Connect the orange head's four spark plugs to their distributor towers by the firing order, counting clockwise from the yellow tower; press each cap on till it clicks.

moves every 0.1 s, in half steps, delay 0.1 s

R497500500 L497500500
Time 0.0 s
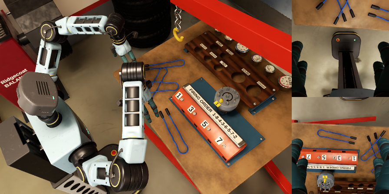C560 R471696355500600500440500580111t519434631i519566631m481566631r481434631e465666283 L448707423500600500560500420111t519566631i519434631m481434631r481566631e374667437

B502497500
B506490499
B512479498
B518468496
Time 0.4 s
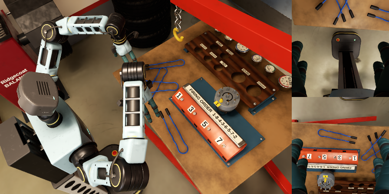C560 R473696355500600500440500580111t519434631i519566631m481566631r481434631e467666282 L450707422500600500560500420111t519566631i519434631m481434631r481566631e376667436

B523458495
B527451494
B530446494
B532443494
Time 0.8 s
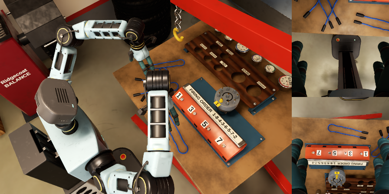C560 R493696344500600500441500581111t519434631i519566631m481566631r481434631e483666274 L471707412500600500559500419111t519566631i519434631m481434631r481566631e395667428

B532441494
B532442493
B531444493
R497498497 L497498497 B528449494
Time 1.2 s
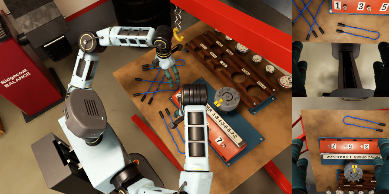C560 R519696330500600500443500582111t519434631i519566631m481566631r481434631e507666260 L498707399500600500557500418111t519566631i519434631m481434631r481566631e421667417

B524456496
B520465496
B515475497
B509485498
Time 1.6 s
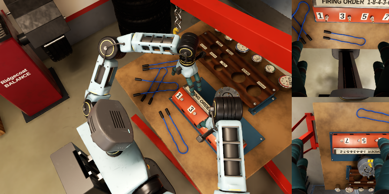C560 R537696320499600500444500583111t519434631i519566631m481566631r481434631e526666249 L518707388500600500556500417111t519566631i519434631m481434631r481566631e442667407

hold
hold
hold
hold
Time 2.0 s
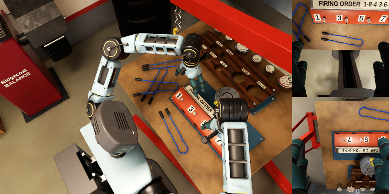C560 R539696319500600500444500583111t519434631i519566631m481566631r481434631e529666247 L519707387500600500556500417111t519566631i519434631m481434631r481566631e446667405

hold
R501510499499510507500t500503500i500497500m500497500r500503500 L499512499500510500500t500497500i500504500m500504500r500496500
R496520501496520513500t500512500i500488500m500488500r500512500 L492526500500520500500t500488500i500512500m500512500r500488500
R490536504492534523500 L483544503500532500500t500488500i500512500m500512500r500488500
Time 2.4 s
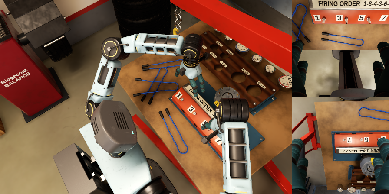C560 R539697319498600500446499584111t519436631i519564631m481564631r481436631e529666247 L520708387500600500554500416111t519564631i519436631m481436631r481564631e447667405

R490548507489544531500t500511500i500489500m500489500r500511500 L479556505500542500500t500489500i500511500m500511500r500489500
R492560509488554541500t500511499i500490499m500490499r500510499 L476566505500552500500t500489500i500511500m500511500r500489500
R494570509487562546500t500511500i500489500m500489500r500511500e531530508 L476572505501558499500t500489500i500511500m500511500r500489500
R494574509488564550500t500511500i500489500m500489500r500511500 L475576503501560499500t500489500i500511500m500511500r500489500
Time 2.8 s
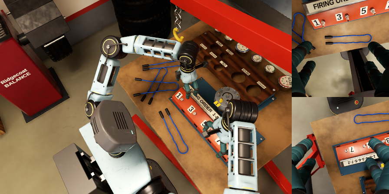C560 R538705320478598497471497596082t519452631i519550631m481550631r481450631e532667249 L516718388500600500531500405082t519548631i519450631m481450631r481550631e444671410

R494576509490566551500t500512500i500488500m500488500r500512500 L473576502499560499500t500489500i500511500m500511500r500489500e481530534
R496574507494564552500t500512500i500489500m500489500r500511500 L470572502499558499500t500489500i500511500m500511500r500489500
R494574506498564554500t500512500i500489500m500489500r500511500e514526477 L470572502499558499500t500489500i500511500m500511500r500489500
R496572504501562554500t500512500i500488500m500488500r500512500e501516473 L470570502499556499500t500488500i500512500m500512500r500488500
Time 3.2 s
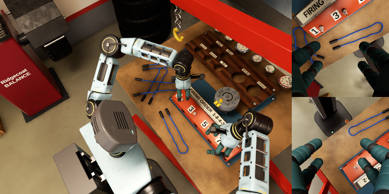C560 R537718322450586505510500599055t519466631i519537631m481537631r481463631e537674248 L512731389501600500495500400055t519535631i519463632m481463632r481537631e441676417

R497570503505560552500t500505500i500488500m500488500r500512500e497512472 L473570502499554499500t500493500i500512500m500512500r500488500
R499568501509558551500t500505500i500494500m500494500r500506500e502526463 L472566503499552499500t500494500i500506500m500506500r500494500
R499568499511558549500t500503500i500494500m500494500r500506500e505538455 L473566502500552500500i500506499m500506499r500494499
R497568497515558548500t500510497i500487496m500487496r500513496e502540452 L473566502499552501500t500490497i500513496m500513496r500487496
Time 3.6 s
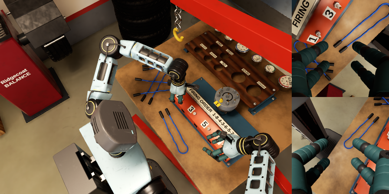C560 R536730323431566529543505590035t519475631i519526632m481526632r481474632e537677242 L508743389502600499464500407035t519525631i519474632m481474632r481526632e438682421

R496568496518556548500t500502499i500497499m500497499r500503499e496534455 L473568502499550501500t500498499i500502499m500502499r500498499
R494566494522554546500t500499500e495532459 L473570502499550501500t500501500i500500501m500500501r500500501
R494564492523554545500i500504501m500504501r500496501e496538460 L472570503500548500500
R493562490526554542500t500498501e495562445 L473570505500548500500i500498501m500498501r500502501
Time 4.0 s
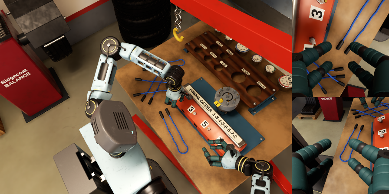C560 R535741323430540559568513572027t519478630i519521630m481521630r481479630e537684234 L504755389500600498437499422027t519522631i519478631m481478631r481522631e436688425

R491562489528552541500e492588434 L473574502500548500500
R488562486532550539500e486612428 L473580502500548500500
R487560488533548538500 L475586500501546499500
R487552488532542533500e474608444 L476588502503542500500
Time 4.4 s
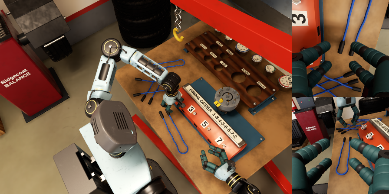C560 R535752322445512583583521552030t519477631i519523631m481523631r481477631e536697224 L499768390500600498418499443030t519523631i519477631m481477631r481523631e435694427

R487542490526534528500e480584464 L479586502503534500500
R491526492519522518500e490548482 L484572502503524500500
R494514494510514510500e494522494 L490558502501514499500
L496534501
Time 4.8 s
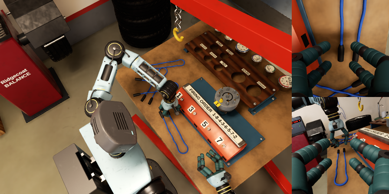C560 R534758321462491592588528539030t519477631i519523631m481523631r481477631e532713216 L496782390500600500408500460030t519523631i519477631m481477631r481523631e436700429

hold
hold
hold
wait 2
R496496499 L497498500
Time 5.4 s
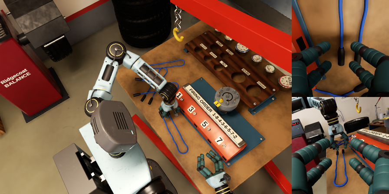C560 R534759320464490593588528537030t519477631i519523631m481523631r481477631e532714216 L496785390500600500408500461030t519523631i519477631m481477631r481523631e437701429

R493496499 L494498500
hold
hold
hold
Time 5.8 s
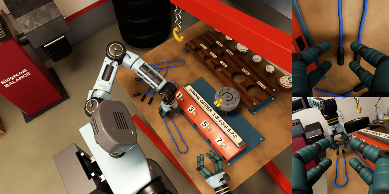C560 R533758320464490593588528537030t519477631i519523631m481523631r481477631e532714215 L496785390500600500408500461030t519523631i519477631m481477631r481523631e436701429

hold
L497526500
L496552501
L496566501
L496558501
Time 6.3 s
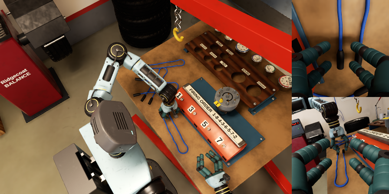C560 R533758320464490593588528537030t519477631i519523631m481523631r481477631e531714215 L496791391500600500408500461030t519523631i519477631m481477631r481523631e437703429

L497540500
L497524500
L497512500
hold
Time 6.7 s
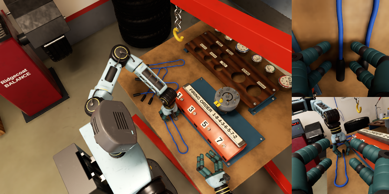C560 R533758320464490593588528537030t519477631i519523631m481523631r481477631e532714215 L496797391500600500408500461030t519523631i519477631m481477631r481523631e439706429

hold
Lt500496500i500505500m500505500r500495500
hold
Lt500495500i500505500m500505500
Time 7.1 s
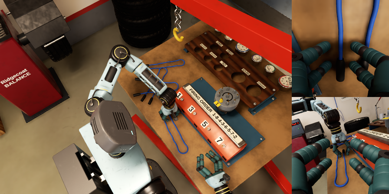C560 R533758320464490593588528537030t519477631i519523631m481523631r481477631e532714215 L496797391500600500408500461027t519522631i519478631m481478631r481522631e439707429

Lt500495500i500505500m500505500r500495500
Lt500496500i500505500m500505500r500495500
Lt500495500i500505500m500505500r500495500
Lt500495500i500506500m500505500r500495500
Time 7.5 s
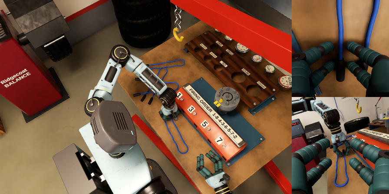C560 R533758320464490593588528537030t519477631i519523631m481523631r481477631e532714215 L496797391501600500408501461017t519516631i519482631m481483631r481518631e439707429

Lt500495500i500506500m500505500r500495500
Lt500495500i500506500m500506500r500495500
Lt500495501i500506500m500501500r500499500
Lt500495500i500506499
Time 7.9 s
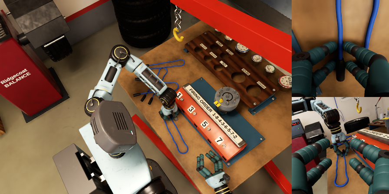C560 R533758320464490593588528537030t519477631i519523631m481523631r481477631e532714215 L496797391500600501408501461006t519510631i519488631m481485632r481516632e439707429

Lt500494499i500506499r500500499
Lt500493499i500507499m500501499
Lt500497499
Lt500491496i500514494m500513495r500487496
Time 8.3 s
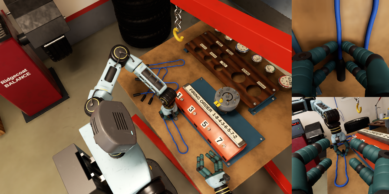C560 R533758320464490593588528537030t519477631i519523631m481523631r481477631e532714215 L496797391501600500408501461004t519508632i519488632m481485632r481516631e439707429

Lt500478487i500533480m500533482r500468483
Lt500467476i500546461m500545464r500455466
Lt500464473i500548455m500547459r500454461
hold
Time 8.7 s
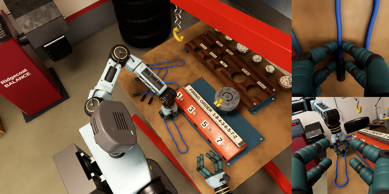C560 R533758320464490593588528537030t519477631i519523631m481523631r481477631e532714215 L496797391501600500408501461003t518508632i519489632m481488631r481513631e439707429

hold
L497488500
L497468500
L497438500499498501500e483468500
L497414500499494499500
L497394500497490497500
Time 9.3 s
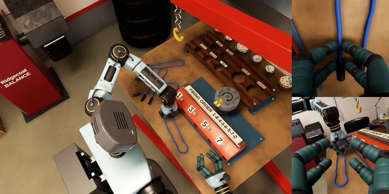C560 R533758321464490593588528537030t519477631i519523631m481523631r481477631e532714215 L496793391500600500408500461003t518508632i519489632m481488631r481513631e438705429

L500380500496486499500
L500372500494480497500
L501368499491476494500e460460495
L499366496490474493500e455460495
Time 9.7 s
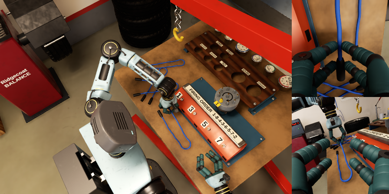C560 R533758320464490593588528538030t519477631i519523631m481523631r481477631e531714215 L496773391502600498411501454003t518508632i519489632m481488631r481513631e431698429

L498366493486472492500e456464494
R494500497 L498368490484468490500e460468492
R491500497499500499500 L498368487483466489500
R489504497496500499500 L497370483483464486500
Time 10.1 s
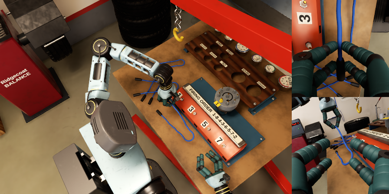C560 R533758320464490593588528538030t519477631i519523631m481523631r481477631e531714215 L496751390508599492420501440003t518508632i519489632m481488631r481513631e423691428

R486506497496502499500 L495370479484464485500
R482510496497504500500 L494370475483464483500
R479514496501504501500 L494372469481464482500e470470485
R480518498506506503500e474548478 L492378468483466481500
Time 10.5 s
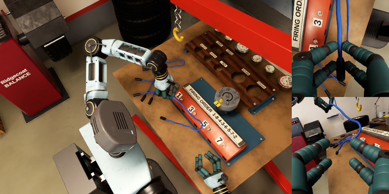C560 R531759320465492593589529536030t519477631i519523631m481523631r481477631e532712216 L496729386519597485434502425003t518508632i519489632m481488631r481513631e417687427

R482520499507506504500 L494386466486468480500
R484522502507506504500 L494398466488472483500
R485524505506504503500 L492410468490474485500
R485524510506500503500 L494424469491478486500
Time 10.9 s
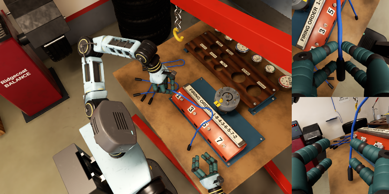C560 R528763320468488594589529534030t519477631i519523631m481523631r481477631e526723211 L496709381533593482450501413003t518508632i519489632m481488631r481513631e413682424

R485522516504496501500 L494434472493482487500
R483520520501494501500 L495446476494486492500
R482516524499492499500 L495456482496490493500e497478486
R485510524 L497472486
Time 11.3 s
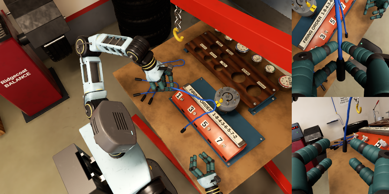C560 R526767322467485593589529536030t519477631i519523631m481523631r481477631e520735210 L495696376542589483461500408003t518508632i519489632m481488631r481513631e412678422

R488504521499494499500 L497484492500496497500
hold
R496500507
L497498500499500499500
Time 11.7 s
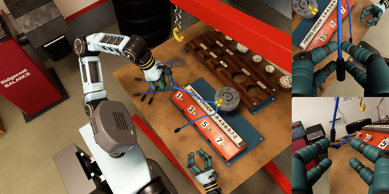C560 R524768326464485592587529539030t519477631i519523631m481523631r481477631e519740212 L495693374544588483464500407003t518508632i519489632m481488631r481513631e412676420

R497498500
hold
hold
hold
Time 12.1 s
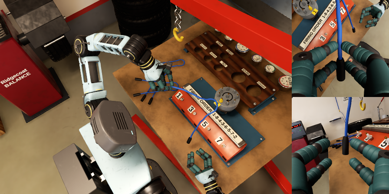C560 R524768326464486592587529539030t519477631i519523631m481523631r481477631e519740212 L495693374544588483464500407003t518508632i519489632m481488631r481513631e412676420

R499500499
R499502499 Lt500465473
hold
R499500499
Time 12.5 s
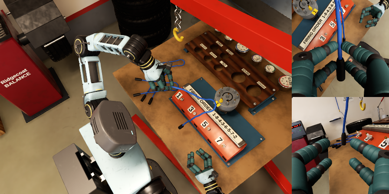C560 R524768326464486592587529539030t519477631i519523631m481523631r481477631e519740212 L495693374544588483464500407003t518508632i519489632m481488631r481513631e412676420

hold
hold
hold
hold
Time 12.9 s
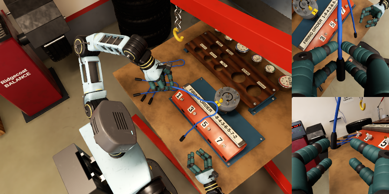C560 R524768326464486592587529539030t519477631i519523631m481523631r481477631e519740212 L495693374544588483464500407003t518508632i519489632m481488631r481513631e412676420

hold
hold
hold
hold
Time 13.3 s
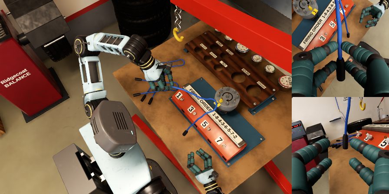C560 R524768326464486592587529539030t519477631i519523631m481523631r481477631e519740212 L495693374544588483464500407003t518508632i519489632m481488631r481513631e412676420

hold
hold
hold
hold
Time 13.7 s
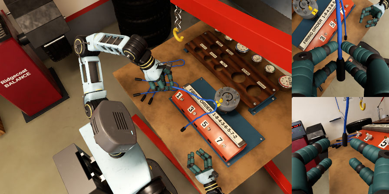C560 R524768326464486592587529539030t519477631i519523631m481523631r481477631e519740212 L495693374544588483464500407003t518508632i519489632m481488631r481513631e412676420

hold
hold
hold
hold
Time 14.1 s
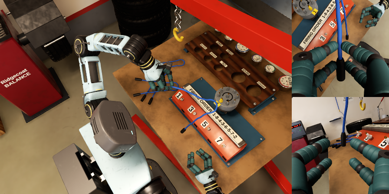C560 R524768326464486592587529539030t519477631i519523631m481523631r481477631e519740212 L495693374544588483464500407003t518508632i519489632m481488631r481513631e412676420

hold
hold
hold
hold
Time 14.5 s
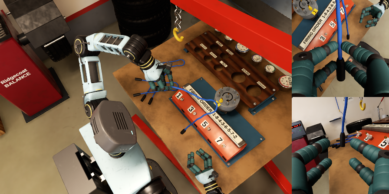C560 R524768326464486592587529539030t519477631i519523631m481523631r481477631e519740212 L495693374544588483464500407003t518508632i519489632m481488631r481513631e412676420

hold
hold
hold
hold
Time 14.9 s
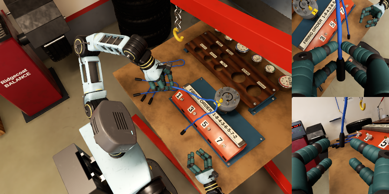C560 R524768326464486592587529539030t519477631i519523631m481523631r481477631e519740212 L495693374544588483464500407003t518508632i519489632m481488631r481513631e412676420

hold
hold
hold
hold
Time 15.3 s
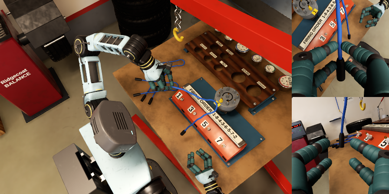C560 R524768326464486592587529539030t519477631i519523631m481523631r481477631e519740212 L495693374544588483464500407003t518508632i519489632m481488631r481513631e412676420

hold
R487492510497508500500
R476486524492518500500
R465480547489524500500
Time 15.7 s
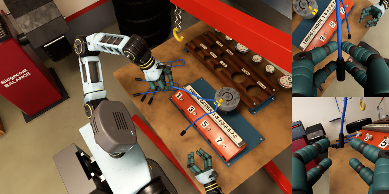C560 R523768327465486592588530538030t519477631i519523631m481523631r481477631e519740212 L495693374544588483464500407002t518508632i519489632m481488631r481513631e412676420

R460480570489526500500
R462482594490522502500
R467484607490516502500
R475486595e531558560
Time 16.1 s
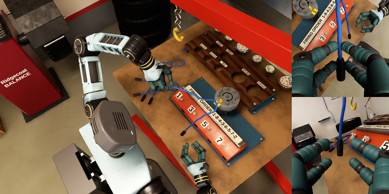C560 R518765337478492597592532523030t519477631i519523631m481523631r481477631e517744213 L495693374544588483464500407002t518508632i519489632m481488631r481513631e412676420

R481490571e535536553
R488494544
R491498524
R495498511
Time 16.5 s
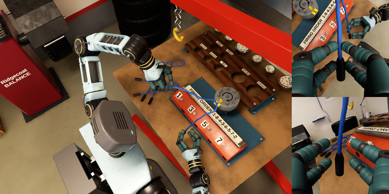C560 R515764351482494598592533519030t519477631i519523631m481523631r481477631e522753222 L495693374544588483464500407002t518508632i519489632m481488631r481513631e412676420

hold
hold
Rt500505500i500496500m500496500r500504500
hold
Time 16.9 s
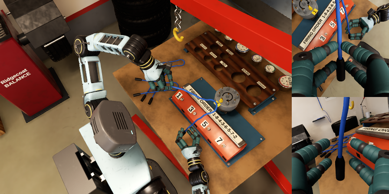C560 R514764353482495598592533519030t519477631i519523631m481523631r481477631e522753223 L495693374544588483464500407002t518508632i519489632m481488631r481513631e412676420

Rt500505500
Rt500505500i500496500m500496500r500504500
Rt500505500i500496500m500496500r500504500
Rt500505500
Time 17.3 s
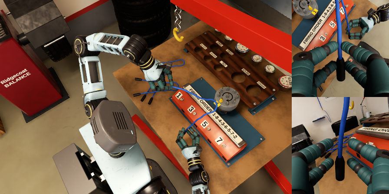C560 R514764353482495598592533519020t519483631i519519631m481519631r481481631e522753224 L495693374544588483464500407002t518508632i519489632m481488631r481513631e412676420

Rt500505500i500496500m500496500r500504500
Rt500505500i500496500m500496500r500504500
Rt500505500
Rt500505500i500496500m500501500r500499500
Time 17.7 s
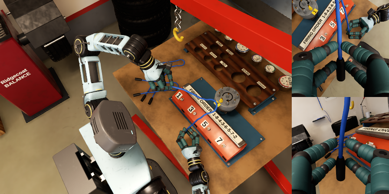C560 R514764353482495598592533519009t519489631i519514631m481515631r481485631e522753224 L495693374544588483464500407002t518508632i519489632m481488631r481513631e412676420

Rt500505500i500496500
Rt500506500
Rt500507499i500495500
Rt500504499i500494499
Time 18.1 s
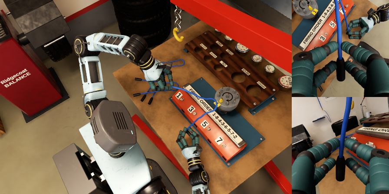C560 R514764353482495598592533519005t519492632i519514632m481516631r481484631e522753224 L495693374544588483464500407002t518508632i519489632m481488631r481513631e412676420

Rt500516492i500478490m500480492r500520492
Rt500528481i500461473m500462477r500537477
Rt500536471i500451456m500454461r500545462
hold
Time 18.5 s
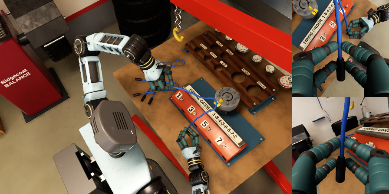C560 R514764353482495598592533519003t518494632i519513632m481513630r481488630e522753224 L495693374544588483464500407002t518508632i519489632m481488631r481513631e412676420

hold
hold
hold
R501498504501504499500 L511502508501504496500
R507494510501508496500 L526504519503510491500
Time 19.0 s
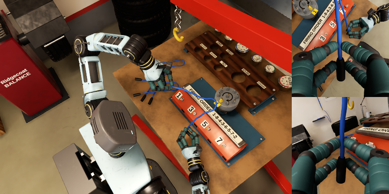C560 R514764353482495598592533519002t518494632i519512632m481513630r481490629e522753224 L495693374544588483464500407002t518508632i519489632m481488631r481513631e412676420

R516486521503514494500 L546514533504516482500
R526476531503520491500 L560528544502518472500
R539462540504526487500 L569550550499518460500
R550450549504528484500 L572570552498518451500
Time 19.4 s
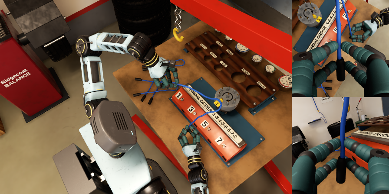C560 R517762356488494599594530513002t518494632i519512632m481513630r481490629e521757225 L502695379550585481457504410002t518508632i519489632m481488631r481513631e413679423

R562438554503530483500 L563592550495514442500e450592532
R569432558501530484500 L550608543492510436500e435602524
R575428558498530484500 L532616533487506432500
R575426555498528484500 L515620525486502431500
